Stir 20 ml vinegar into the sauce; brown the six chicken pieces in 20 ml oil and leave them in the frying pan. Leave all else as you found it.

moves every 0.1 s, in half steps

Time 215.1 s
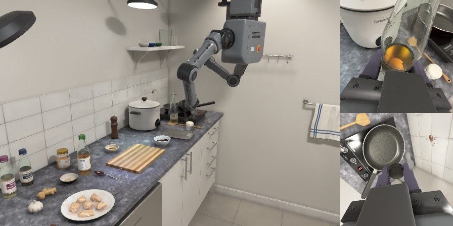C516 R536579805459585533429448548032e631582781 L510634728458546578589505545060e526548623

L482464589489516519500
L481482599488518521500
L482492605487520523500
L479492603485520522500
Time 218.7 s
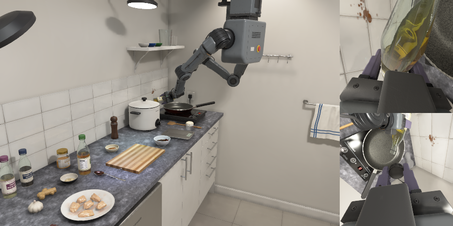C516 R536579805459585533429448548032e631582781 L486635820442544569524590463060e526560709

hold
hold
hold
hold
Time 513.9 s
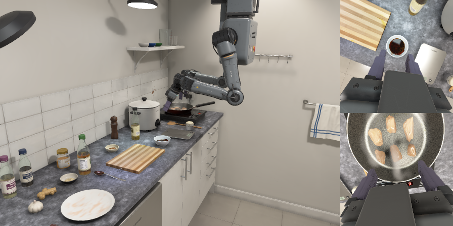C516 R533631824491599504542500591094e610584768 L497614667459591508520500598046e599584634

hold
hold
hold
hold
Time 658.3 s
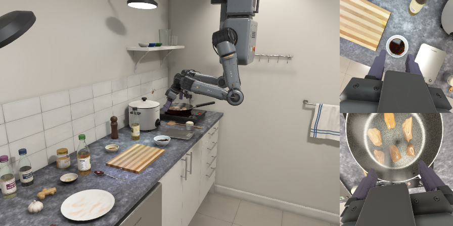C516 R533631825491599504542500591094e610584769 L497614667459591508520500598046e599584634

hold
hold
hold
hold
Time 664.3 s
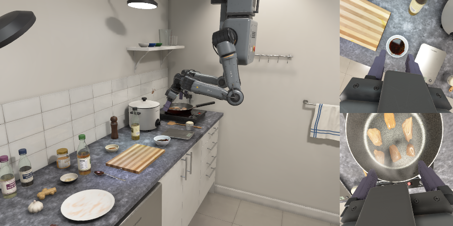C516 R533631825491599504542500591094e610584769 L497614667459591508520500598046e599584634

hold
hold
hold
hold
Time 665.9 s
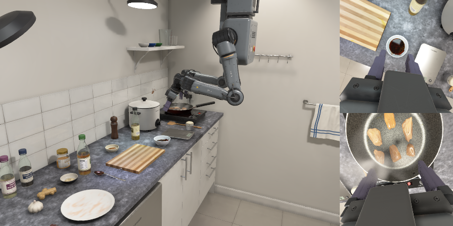C516 R533631825491599504542500591094e610584769 L497614667459591508520500598046e599584634

hold
hold
hold
hold
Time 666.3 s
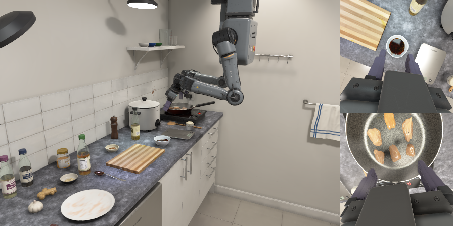C516 R533631825491599504542500591094e610584769 L497614667459591508520500598046e599584634

hold
hold
hold
hold
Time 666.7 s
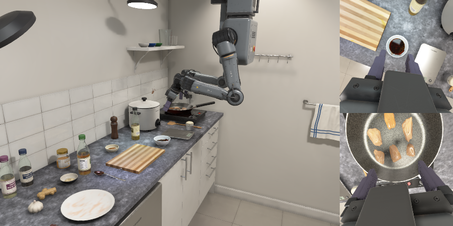C516 R533631825491599504542500591094e610584769 L497614667459591508520500598046e599584634

hold
hold
hold
hold
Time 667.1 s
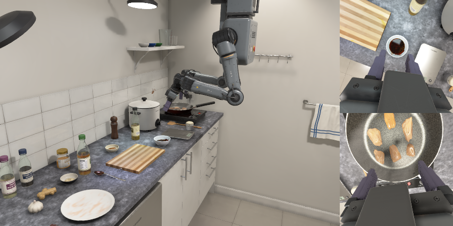C516 R533631825491599504542500591094e610584769 L497614667459591508520500598046e599584634

hold
hold
hold
hold
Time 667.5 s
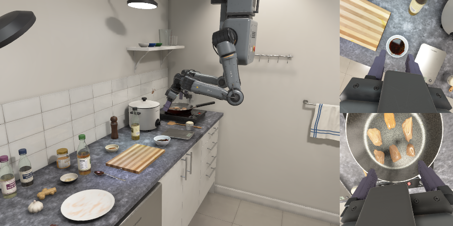C516 R533631825491599504542500591094e610584769 L497614667459591508520500598046e599584634

hold
hold
hold
hold
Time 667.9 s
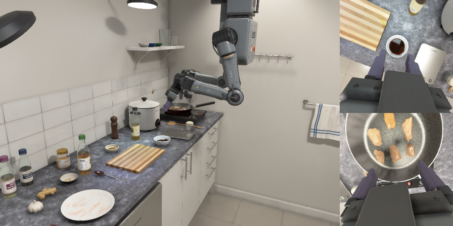C516 R533631825491599504542500591094e610584769 L497614667459591508520500598046e599584634

hold
hold
hold
hold
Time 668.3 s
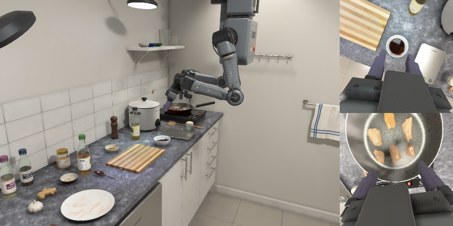C516 R533631825491599504542500591094e610584769 L497614667459591508520500598046e599584634

hold
hold
hold
hold
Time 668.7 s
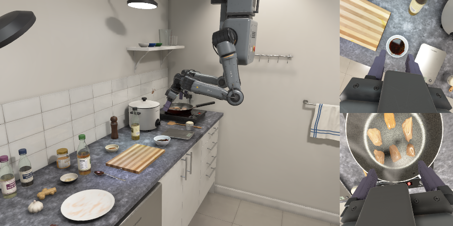C516 R533631825491599504542500591094e610584769 L497614667459591508520500598046e599584634

hold
hold
hold
hold
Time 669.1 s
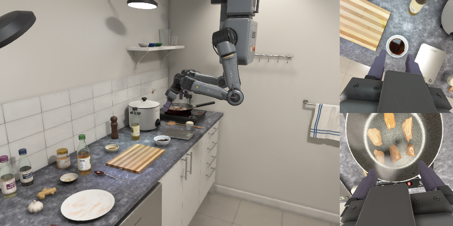C516 R533631825491599504542500591094e610584769 L497614667459591508520500598046e599584634

hold
hold
hold
hold
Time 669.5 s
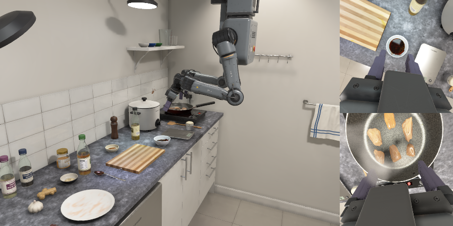C516 R533631825491599504542500591094e610584769 L497614667459591508520500598046e599584634

hold
hold
hold
hold
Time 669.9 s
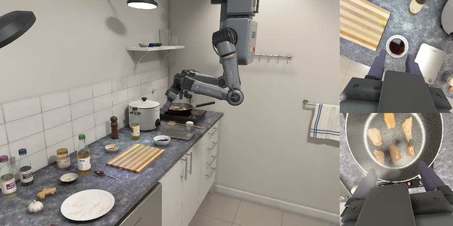C516 R533631825491599504542500591094e610584769 L497614667459591508520500598046e599584634

hold
hold
hold
hold
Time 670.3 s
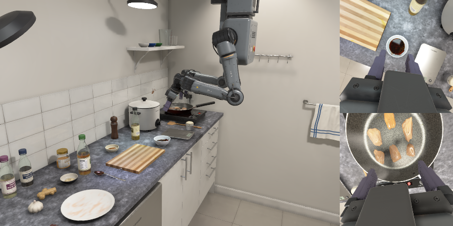C516 R533631825491599504542500591094e610584769 L497614667459591508520500598046e599584634

hold
hold
hold
hold
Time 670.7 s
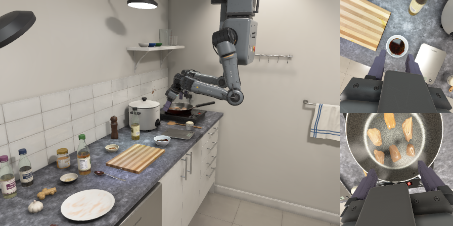C516 R533631825491599504542500591094e610584769 L497614667459591508520500598046e599584634

hold
hold
hold
hold
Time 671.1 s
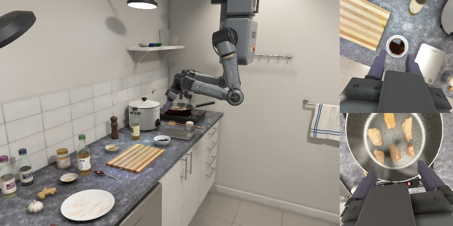C516 R533631825491599504542500591094e610584769 L497614667459591508520500598046e599584634

hold
hold
hold
hold
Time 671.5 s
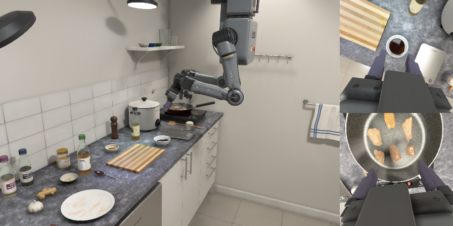C516 R533631825491599504542500591094e610584769 L497614667459591508520500598046e599584634

hold
hold
hold
hold
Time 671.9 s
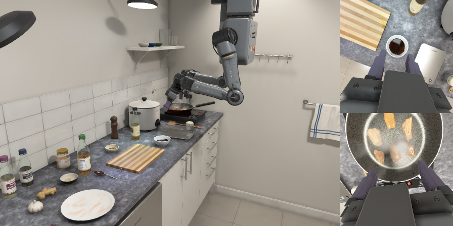C516 R533631825491599504542500591094e610584769 L497614667459591508520500598046e599584634

hold
hold
hold
hold
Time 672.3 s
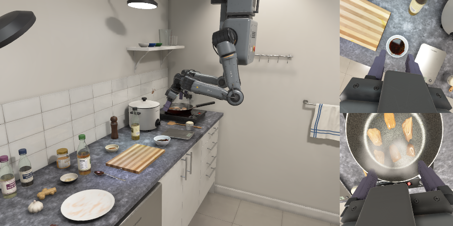C516 R533631825491599504542500591094e610584769 L497614667459591508520500598046e599584634

hold
hold
hold
hold
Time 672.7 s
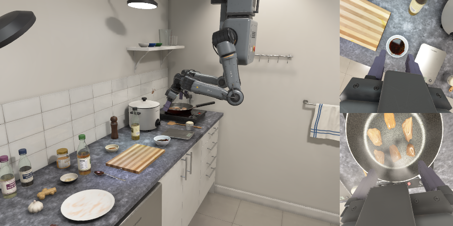C516 R533631825491599504542500591094e610584769 L497614667459591508520500598046e599584634

hold
hold
hold
hold
